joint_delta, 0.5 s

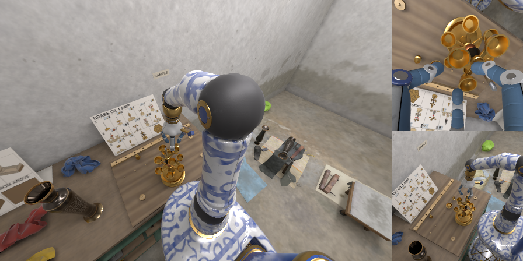R joints 80 4 69 124 4 56 -101, 383 -38 294, 0 14 -99, 3 99 14, 47, tips 0 -31 146, 27 15 147, -27 16 146. Torso joints 584. Base. Camera 2 106 826, 53 -40 -75, -60 -80 0

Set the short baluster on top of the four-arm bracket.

R175695356347290503919484t500508500i493496500m506497500 B500500500
